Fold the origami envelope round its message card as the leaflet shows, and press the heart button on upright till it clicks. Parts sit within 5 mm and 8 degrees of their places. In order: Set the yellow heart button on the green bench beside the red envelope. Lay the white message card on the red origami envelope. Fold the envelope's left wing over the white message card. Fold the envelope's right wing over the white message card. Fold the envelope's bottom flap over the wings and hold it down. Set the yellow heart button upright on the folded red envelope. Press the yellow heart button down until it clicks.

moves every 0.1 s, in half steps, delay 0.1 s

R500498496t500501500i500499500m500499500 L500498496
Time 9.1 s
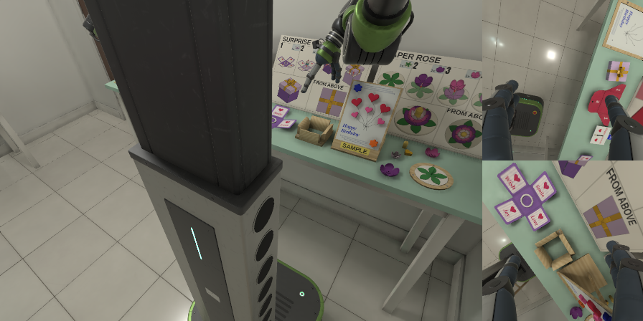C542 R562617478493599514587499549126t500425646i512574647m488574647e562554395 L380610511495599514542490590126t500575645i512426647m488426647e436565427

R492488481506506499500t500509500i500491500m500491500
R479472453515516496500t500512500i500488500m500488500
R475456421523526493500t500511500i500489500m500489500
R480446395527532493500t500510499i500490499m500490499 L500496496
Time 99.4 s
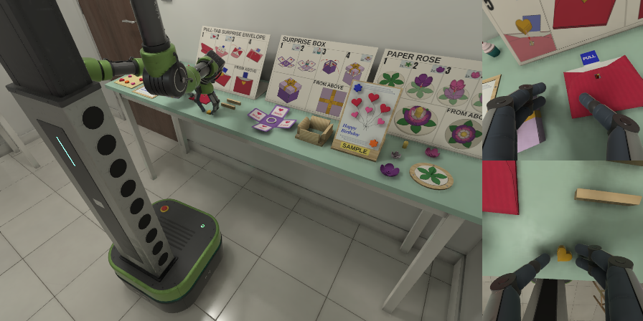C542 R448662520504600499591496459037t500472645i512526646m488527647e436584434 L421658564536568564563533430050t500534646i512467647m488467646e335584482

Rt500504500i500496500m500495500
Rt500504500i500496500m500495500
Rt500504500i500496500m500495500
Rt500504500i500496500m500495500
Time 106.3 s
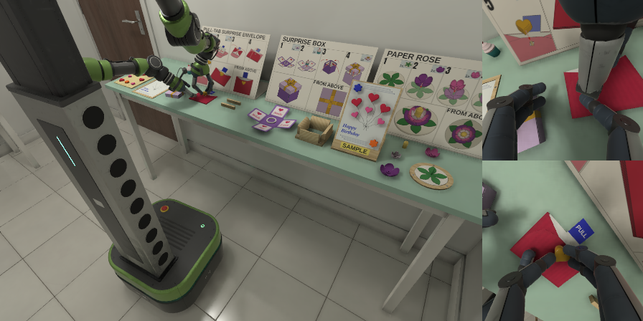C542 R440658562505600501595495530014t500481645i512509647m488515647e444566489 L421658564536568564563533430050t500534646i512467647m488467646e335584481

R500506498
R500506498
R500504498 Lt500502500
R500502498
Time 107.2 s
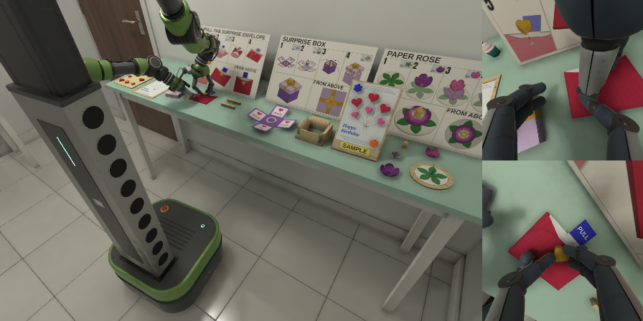C542 R440660562505600501595495530013t500481645i512509646m488514647e444565490 L421658564536568564563533430050t500534646i512467647m488467646e335584481

hold
R500500498500506500500
R500500498500512500500t500501500i500499500
R500500498500512500500 Lt500501500
Rt500499500i500501500m500501500
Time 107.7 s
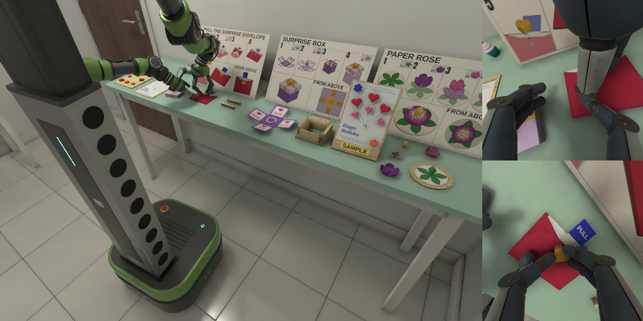C542 R440660562505600501596495526013t500481645i512509646m488514647e444566489 L421658564536568564563533430050t500534646i512467647m488467646e335584481

Rt500498500i500503500m500503500
Rt500496500i500504500m500504500
Rt500495500i500505500m500505500
Rt500494500i500512500m500507500
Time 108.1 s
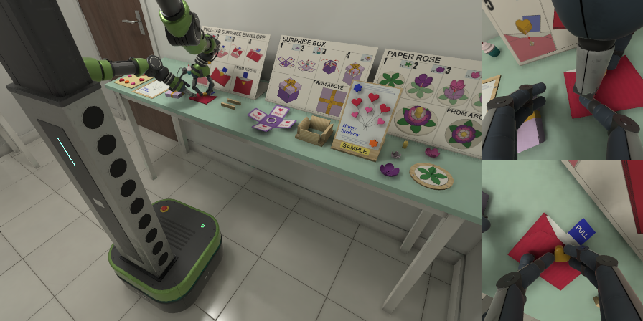C542 R440660562505600500597495524019t500478645i512511646m488517647e444566489 L421658564536568564563533430050t500534645i512467647m488467646e335584481

Rt500498500i500511500
Rt500501500
Rt500502500
Rt500501500
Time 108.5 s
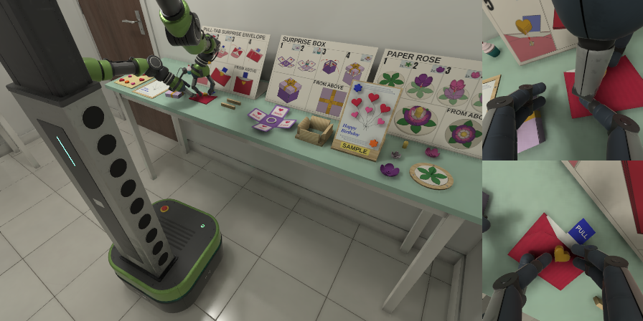C542 R440660562505600500597495524030t500476645i512522646m488523647e444566489 L421658564536568564563533430050t500534645i512467647m488467646e335584481

R500488498
R500478498 Lt500502500
R506474501
R514476504
R525486507
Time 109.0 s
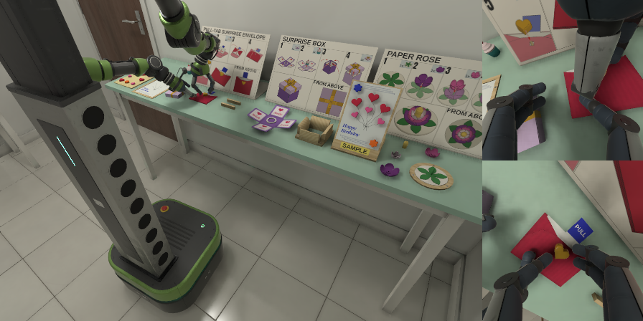C542 R440657562505600500597495524030t500476645i512523646m488523647e444567487 L421658564536568564563533430050t500534645i512467647m488467646e335584481

R531494508
R524500505
R512502501
hold
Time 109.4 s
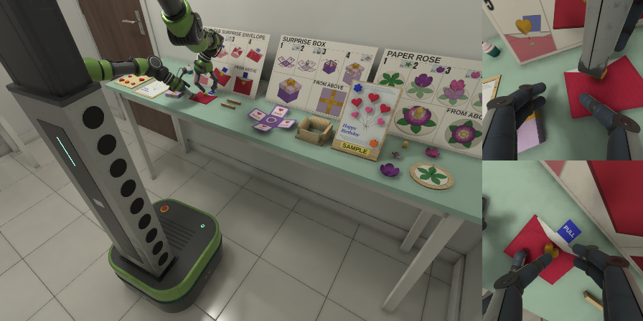C542 R444656563505600500597495524030t500476645i512523646m488523647e446566489 L421658564536568564563533430050t500534645i512467647m488467646e335584481

hold
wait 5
R500502498 Lt500502501
R500504500
R500508500
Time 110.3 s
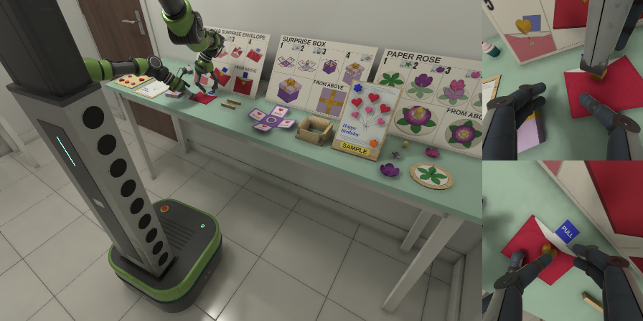C542 R445656563505600500597495524030t500476645i512523646m488523647e446565489 L421658564536568564563533430050t500534645i512467647m488467646e335584481

R500508498
R500510496
R500514496
R500518496
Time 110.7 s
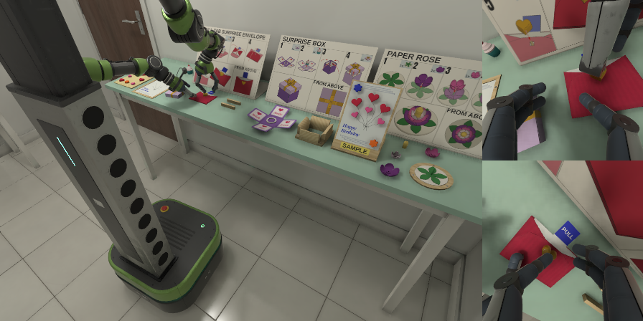C542 R445657564505600501597495525029t500477645i512523646m488523647e446564491 L421658564536568564563533430050t500534646i512467647m488467646e335584481

R500520496
R502524496
R502526496t500497502
R502526496
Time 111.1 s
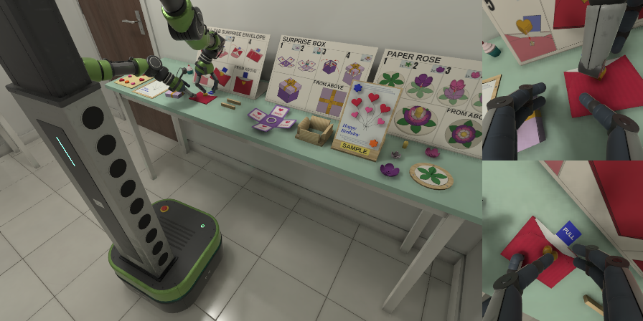C542 R445658564504600500597496525028t500478644i512523646m488523647e447562493 L421658564536567564563533430050t500534646i512467647m488467646e335584482

R503526494t500496503 Lt500501500
hold
Rt500495504
R503518494t500494504
